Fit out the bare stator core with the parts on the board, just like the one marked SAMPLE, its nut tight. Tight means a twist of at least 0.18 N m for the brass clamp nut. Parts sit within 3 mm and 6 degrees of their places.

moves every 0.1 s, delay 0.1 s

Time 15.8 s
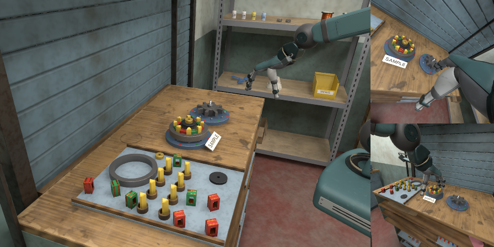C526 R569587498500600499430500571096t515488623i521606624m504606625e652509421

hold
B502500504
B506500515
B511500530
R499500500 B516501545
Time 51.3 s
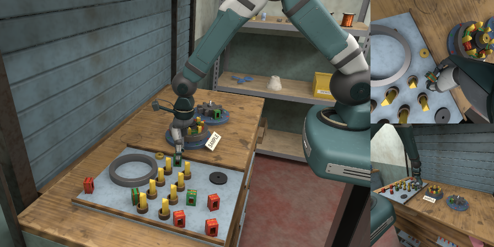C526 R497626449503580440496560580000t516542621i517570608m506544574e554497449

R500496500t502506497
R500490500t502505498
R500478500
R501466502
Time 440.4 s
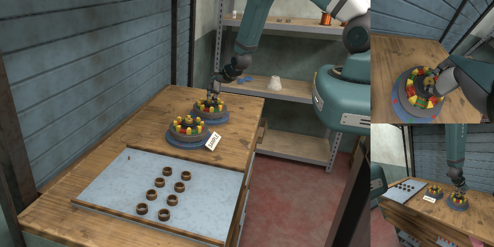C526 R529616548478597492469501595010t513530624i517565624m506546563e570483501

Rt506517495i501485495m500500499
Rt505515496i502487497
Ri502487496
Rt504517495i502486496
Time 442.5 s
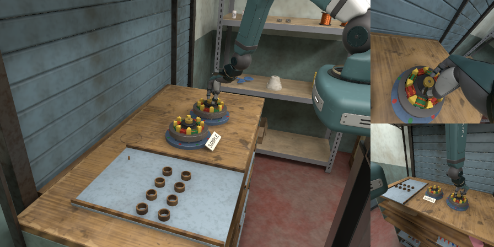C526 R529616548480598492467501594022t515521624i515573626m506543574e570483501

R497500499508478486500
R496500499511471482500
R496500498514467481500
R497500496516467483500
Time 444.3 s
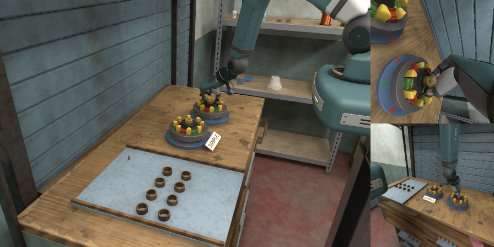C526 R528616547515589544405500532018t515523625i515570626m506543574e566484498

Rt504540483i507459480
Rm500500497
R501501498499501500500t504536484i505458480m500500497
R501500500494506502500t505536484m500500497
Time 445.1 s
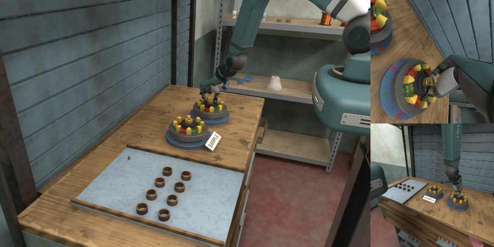C526 R528616547514596526414499550013t510528624i516568626m507543567e567483498

R503501502m500500497
R502501502499501499500t512538482i506467483m500501498
R503501501t512538483
Ri505467484m500501499
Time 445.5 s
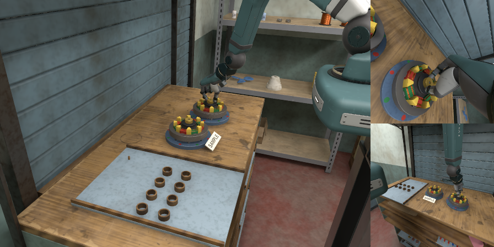C526 R528616547513597520417499556010t510528624i516562625m507544563e567482498

R500500500500501500500t509531488i505473488
R500499501497506504500t503512497i502489497
R501499502494513508500t500499500i500501500m500499501
R503498503490521512500t500497500i500503500
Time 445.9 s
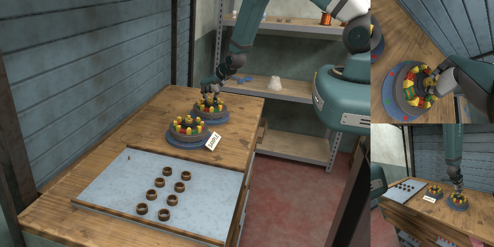C526 R528616547510598517421498561011t509528624i516563625m507545563e568482498

R504497503488526515500t501495500i500505500
R505496503488527516500t503492500i499508500m500500504
R505497503488527516500t504494500i499509500m500500506
R504498502490523514500t504497500i499505500m500500506
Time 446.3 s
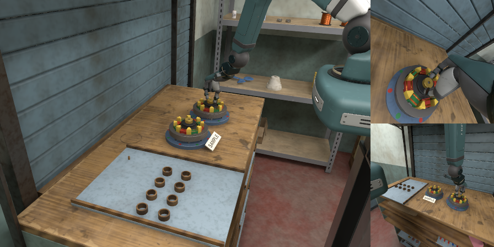C526 R529615548492600499449496586020t511521624i516570625m507544566e570482499

R503499501492517511500t503501500i500501500m500500506
R502499501496510506500m500500505
hold
Ri500499500
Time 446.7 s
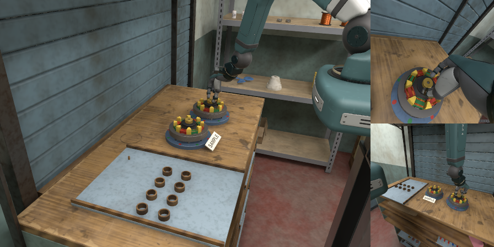C526 R529614548478597493469500595022t514521624i515573625m507543573e571481500

hold
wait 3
R498501500502493495500
R497502499504485489500
R497501498508476484500
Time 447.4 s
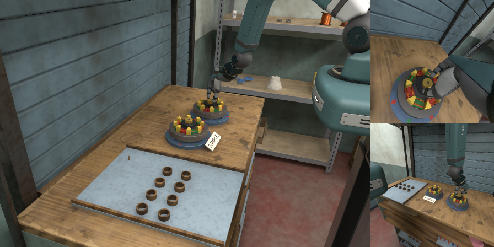C526 R529614548481598493465499594022t514521624i515573625m507543574e571481500

R496500498512469481500
R496500497515466481500
R497500496517466483500
R498501496518469485500
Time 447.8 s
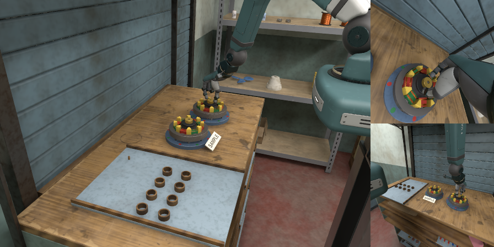C526 R529615548506600507430499571022t514521624i515573625m507543574e569481499

R499502496519473488500
R500504496516480492500
R500506497512486495500
R500505498506493497500
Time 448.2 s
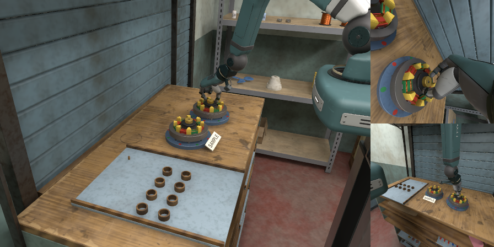C526 R528615547515591537408500539022t514521624i515573625m507543574e567482498

R500502499502498499500
hold
R500499500500500500500
Rt501503500i500496500
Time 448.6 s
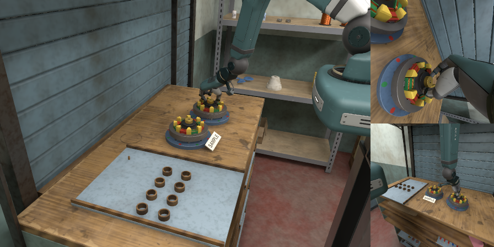C526 R528616547515589544405500533022t514521624i515573625m507543574e566484498

hold
Rt501503500i500495500
Rt500503501i500501500
Rt501506499i501492498
Rt502521494i503478493m500500498
Rt504534487i506465486m500500497
Rt504538484i506462483
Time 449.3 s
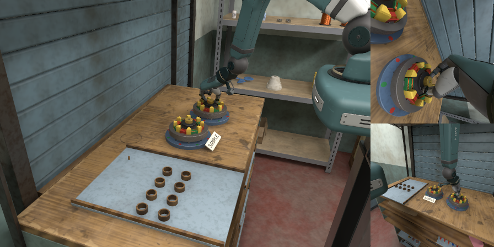C526 R528616547515589544405500533019t515523624i515570625m507544573e566484498

Rm500500497
Rm500500497
R500501500499501501500t504535485i506466484m500500497
R500500501494506502500m500500497
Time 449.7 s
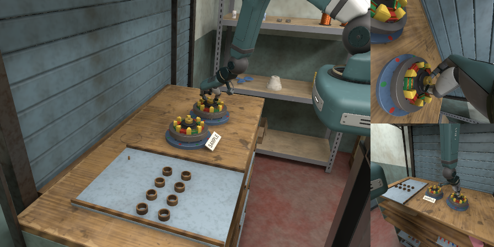C526 R528616547515589543406500533010t515529623i516564624m507544569e566483498

R500500502489512505500m500500497
R500500503486517507500m500500497
R501500503485520509500
R501500504485522510500t507535484m500500497
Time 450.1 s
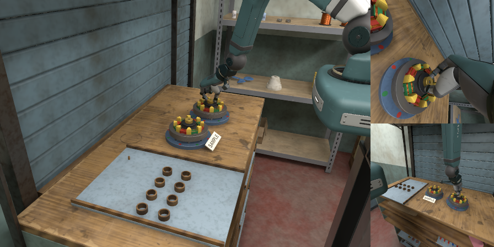C526 R528616547514596526414499550010t512529623i516564624m507544566e567483498

R502500504486523511500
R503500503487524511500t511536484m500501498
R504500503488524512500
R504501502490524513500
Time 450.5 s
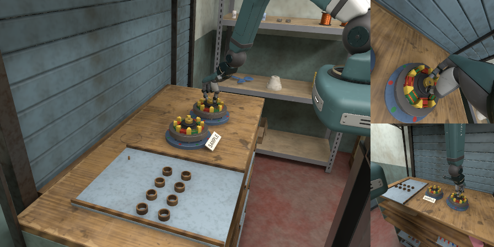C526 R528616548503600503436500577009t509529623i517563624m507544563e569482499

R505501502492523514500t513536484
R505501501493521513500
R504501501495517512500
R503501501497510507500t515535484
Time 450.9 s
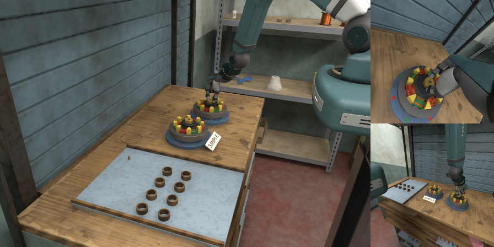C526 R528616548483598493463500593009t508530623i517563624m507545563e570483500

R502501500499504503500
Rt516535484
R502501501
Rt517532486i504469486
Rt517527490i502475490
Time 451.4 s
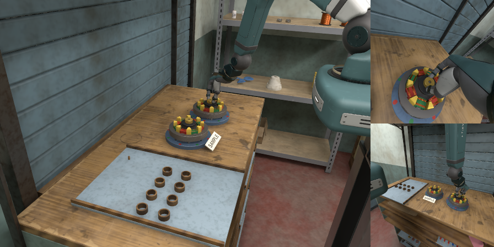C526 R529616548478597493469500595009t508530623i518564625m507545563e570483501

Rt517523492i501478492
Rt517521493i502481493
Rt516519494i503483495
Rt514518494i502485495
